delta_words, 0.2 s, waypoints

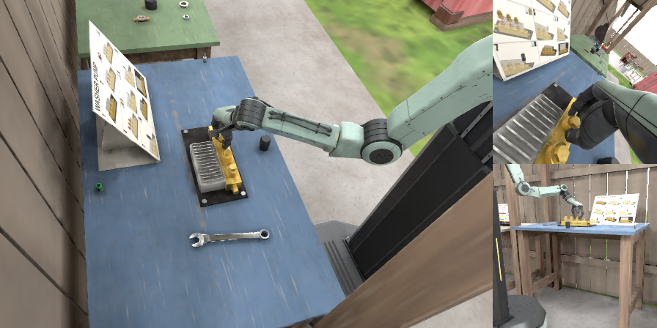R 20 889 757, -1 100 -1, -37 1 93, 25, tips 18 33 149, 31 77 150, 8 77 150, -13 52 68. Base. Camera 1817, 9 80 60, 99 -11 0

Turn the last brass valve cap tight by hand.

R left 1 cw 18 tipright 1 close 15t505513497i499494498m500495498r500500500 B500500500
